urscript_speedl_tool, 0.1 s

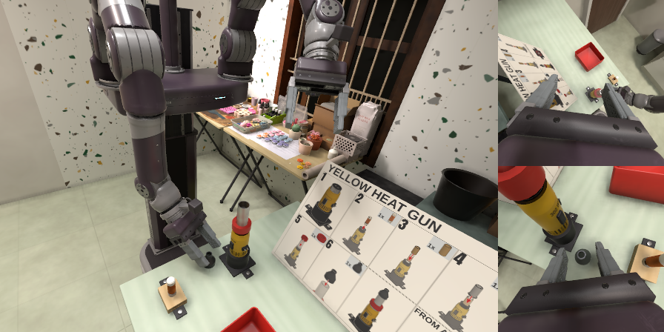R -49 521 419, 63 73 -25, -36 0 -93, 54. L 143 163 449, -6 76 -64, -99 1 11, 84. Base. Camera 1363, 5 52 85, 99 -10 0

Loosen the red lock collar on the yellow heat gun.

speedl(in_tool([0.023, 0.028, -0.138, 0.00, 0.00, 0.00]), a=5) # right
rq_move(109) # right
speedl(in_tool([-0.039, 0.123, 0.121, -0.20, -0.52, 0.41]), a=5) # left
rq_move(41) # left
set_base([0.000, 0.000, 0.00])
